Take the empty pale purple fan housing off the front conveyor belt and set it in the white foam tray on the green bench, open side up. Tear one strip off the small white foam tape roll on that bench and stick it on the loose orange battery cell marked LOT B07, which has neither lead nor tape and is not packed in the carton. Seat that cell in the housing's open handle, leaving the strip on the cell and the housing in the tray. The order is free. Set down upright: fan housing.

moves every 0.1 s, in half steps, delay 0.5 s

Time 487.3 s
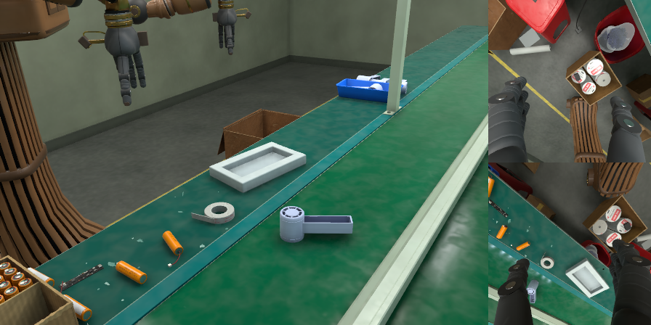C526 R431567498500600500487500599126t500425645i523574647m500574647r477574647e363488451 L483578677500600500513500401126t500576645i523426647m500426647r477426647e400538666

hold
Ri500503499r500503499
Ri500511495r500511495
Ri500517491r500517491
Ri500519489r500519489
Ri500516489r500516489
Ri500512491r500512491
Ri500508493r500508493
Ri500505496r500505496
Rt500501500
R507506495504500501500
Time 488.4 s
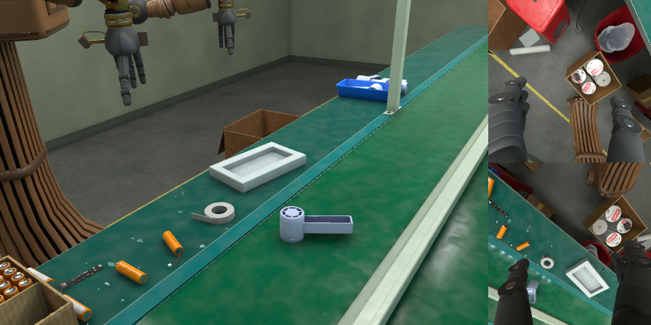C526 R431567498500600500487500599126t500425645i523589639m500574647r477589639e363488451 L483578677500600500513500401126t500576645i523426647m500426647r477426647e400538666

R520514485511502499500m500499500e497512500
R529522480517502498500t500502501i500499501m500496501r500499501e487534500
R533528475521500496500t500508503i500496504m500487504r500496504e497502500
R534528474522502492500t500503501i500499500m500496501r500499500e513470500 L498498499
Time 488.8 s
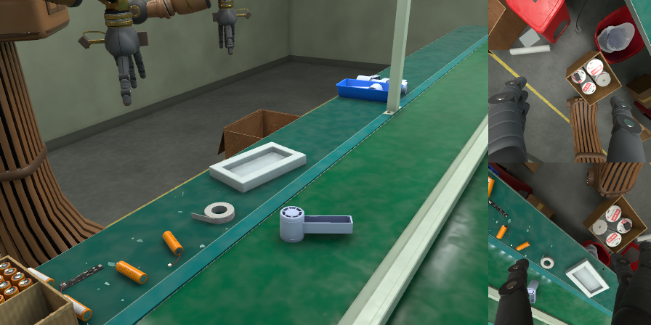C526 R431567498500600500487500599126t500424645i523602630m500574647r477602630e363488451 L483578677500600500513500401126t500576645i523426647m500426647r477426647e400538666

R538528472523502488500t500499499i500501499m500503498r500501499e504484501
R548534469529502480500t500502500i500501499m500498500r500501499e493518499
R554538464533504472500t500501498m500501498e486538499
R556534465532504464500t500506501i500502498m500490502r500502498e483536499
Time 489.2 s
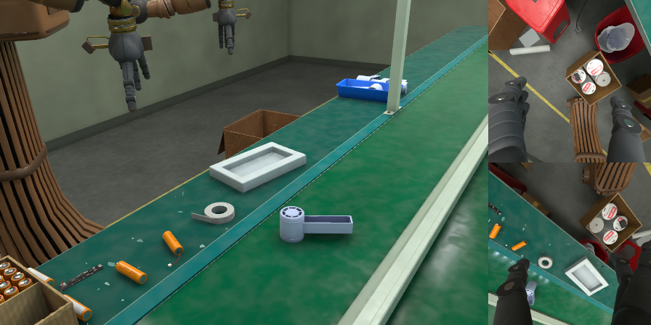C526 R435570495500600508487493599126t500425645i523603629m500572647r477603629e361492451 L483578677500600500513500401126t500576645i523426647m500426647r477426647e400538666

R555528470527506460500t500516503i500499501m500475503r500499501e477548500
R551522475519508457500t500502500i500503498m500498500r500503498e475550503
R552516480516512454500t500509501i500501499m500489501r500501499e473548504
R548510482512514453500t500496497i500503497m500512496r500503497e475544506
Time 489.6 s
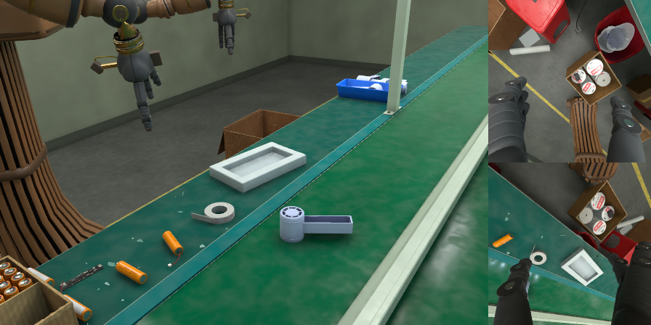C526 R442576490507597524487477596123t500428646i523600632m500569648r477600632e362490451 L483578677500600500513500401126t500576645i523426647m500426647r477426647e400538666

R543506481506518454500t500502500i500502498m500497499r500502498e475542506
R542500480501522454500t500512501i500499500m500481499r500499500e475540508
R539498480498524458500t500504499i500503497m500499499r500503497e474548510
R537494483496528461500t500498498m500509498
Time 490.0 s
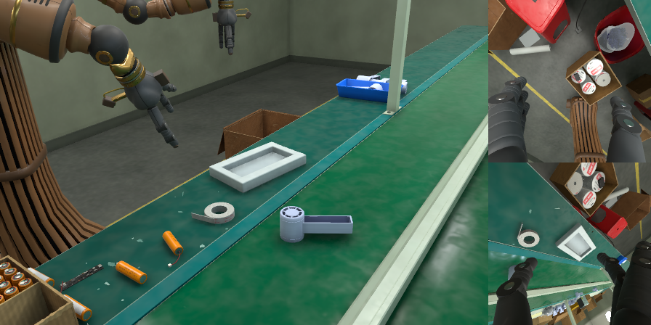C526 R455583483533583544482460590098t500437647i523599633m500553650r477599633e357500451 L483578677500600500513500401126t500576645i523426647m500426647r477426647e400538666

R534490484492532465500t500496498i500504496m500513498r500504496
R523492488492526478500
R513492493496518486500t500500499i500504496r500504496
R512494492496516489500i500504496r500504496e492524509
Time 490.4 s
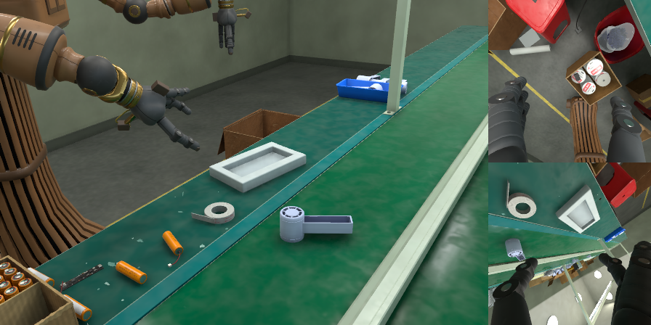C526 R468584478568560542479462590093t500440647i523598633m500551649r477598633e352510452 L483577677500600500513500401126t500576645i523426647m500426647r477426647e400538666

R512498492495516493500
R512498494495516493500t500501500i500506495m500498500r500506495e497526510 Le500504500
R519492489493520492500t500504501m500495501
R522492482489528494500t500501500m500499500
